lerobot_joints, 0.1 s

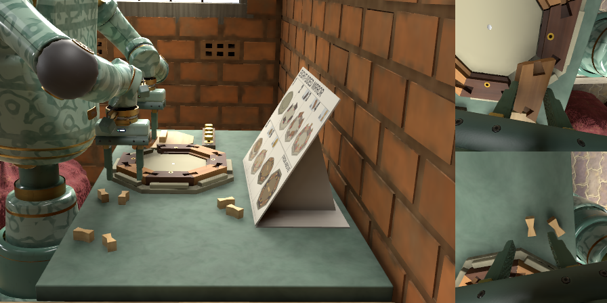R joints 72 44 -105 134 85 -96 26, 273 -155 881, 0 0 -100, -99 -15 0, 54. L joints 38 34 -71 137 100 -141 54, 247 118 898, 0 0 -100, -100 -5 0, 42. Torso joints 376. Base. Camera 611 -1245 1284, -10 95 -29, 99 11 2
{"right_j1.pos": 72.3, "right_j2.pos": 43.7, "right_j3.pos": -105.3, "right_j4.pos": 133.9, "right_j5.pos": 85.2, "right_j6.pos": -96.3, "right_j7.pos": 25.9, "right_grip.pos": 49, "left_j1.pos": 37.9, "left_j2.pos": 34.2, "left_j3.pos": -70.6, "left_j4.pos": 137.2, "left_j5.pos": 99.5, "left_j6.pos": -141.1, "left_j7.pos": 54.3, "left_grip.pos": 38, "t1.pos": 376.3, "forward.pos": 0.0, "left.pos": 0.0, "turn_left.pos": 0.0}

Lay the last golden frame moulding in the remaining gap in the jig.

{"right_j1.pos": 71.7, "right_j2.pos": 45.7, "right_j3.pos": -105.2, "right_j4.pos": 134.1, "right_j5.pos": 84.3, "right_j6.pos": -95.5, "right_j7.pos": 28.3, "right_grip.pos": 49, "left_j1.pos": 38.2, "left_j2.pos": 34.2, "left_j3.pos": -71.0, "left_j4.pos": 137.1, "left_j5.pos": 99.0, "left_j6.pos": -140.5, "left_j7.pos": 26.6, "left_grip.pos": 29, "t1.pos": 377.4, "forward.pos": 0.1, "left.pos": 0.0, "turn_left.pos": 0.0}
